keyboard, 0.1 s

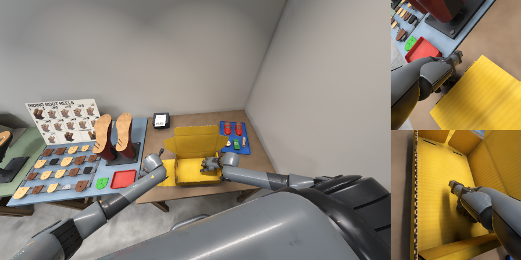R 107 800 311, 13 99 -7, -82 15 55, 0, tips 67 95 80, 27 81 105, 6 83 108, -16 79 106. L -249 784 284, 24 97 -5, 96 -25 -14, 0, tips 67 -95 79, 27 -81 105, 6 -84 110, -16 -79 106. Base. Head -17 52. Camera 806, 0 78 62, 100 0 0

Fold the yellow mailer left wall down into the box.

L> d11
